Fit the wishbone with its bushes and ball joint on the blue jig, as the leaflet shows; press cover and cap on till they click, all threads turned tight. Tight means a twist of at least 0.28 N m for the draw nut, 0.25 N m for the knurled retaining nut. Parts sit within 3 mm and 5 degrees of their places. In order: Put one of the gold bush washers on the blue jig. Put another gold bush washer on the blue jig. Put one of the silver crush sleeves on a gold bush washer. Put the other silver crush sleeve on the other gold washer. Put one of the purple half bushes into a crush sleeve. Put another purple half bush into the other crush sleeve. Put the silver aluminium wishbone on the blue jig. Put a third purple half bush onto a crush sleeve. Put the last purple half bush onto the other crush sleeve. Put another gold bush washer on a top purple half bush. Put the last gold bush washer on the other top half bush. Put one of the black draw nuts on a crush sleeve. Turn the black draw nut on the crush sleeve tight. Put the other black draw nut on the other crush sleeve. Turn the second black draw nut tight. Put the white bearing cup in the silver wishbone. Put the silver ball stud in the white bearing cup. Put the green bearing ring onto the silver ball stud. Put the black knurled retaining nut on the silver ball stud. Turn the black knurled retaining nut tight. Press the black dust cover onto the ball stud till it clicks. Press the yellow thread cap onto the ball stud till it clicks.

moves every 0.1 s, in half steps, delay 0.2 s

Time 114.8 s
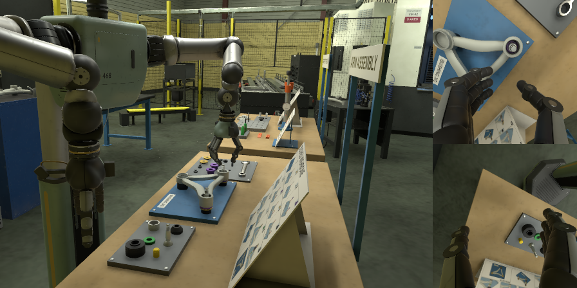C514 R437587418500600501471499596126t500425645i523574647m500574647r477574647e372488397 L515591556500600500595500530042t500531645i523471646m500471647r477471647e518491623

L499500502
hold
hold
B494503506
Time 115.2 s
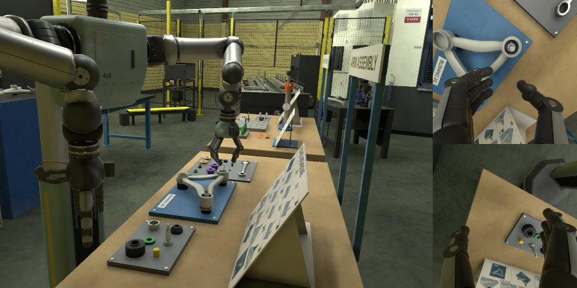C514 R437587418500600501471499596126t500425645i523574647m500574647r477574647e372488397 L515591556500600500595500530042t500531645i523471646m500471647r477471647e518491623

B482510517
B468517530
B457522539
B454524542
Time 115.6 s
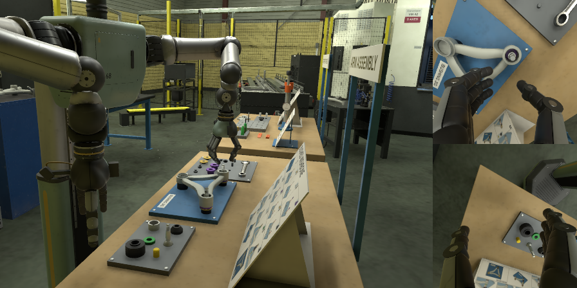C514 R439588425500600501466498594126t500425645i523574647m500574647r477574647e374488403 L510591567500600501594500534042t500531645i523471646m500471647r477471647e509491636

B456523540
B466518532
B479510520
hold
